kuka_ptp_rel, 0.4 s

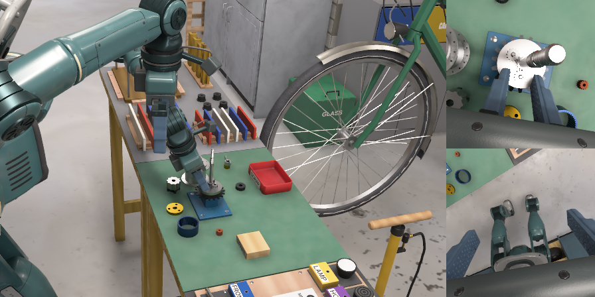R joints 150 22 -120 84 -36 97 -130, 402 -109 416, 0 0 -100, 0 -100 0, 110. L joints 103 45 -116 113 -114 69 89, 499 211 79, 40 11 -91, 26 -96 0, 27. Torso joints 405. Base. Camera 430 -971 904, 8 85 -52, 100 -6 7

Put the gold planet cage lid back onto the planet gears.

R: PTP_REL {A1 0.02, A2 -0.11, A3 0.05, A4 -0.37, A5 0.06, A6 0.27, A7 -0.12}
L: PTP_REL {A1 3.78, A2 1.68, A3 0.30, A4 8.00, A5 1.40, A6 3.67, A7 3.87}
L: GRIP(34.0)
SET_torso({t1 -1.7})
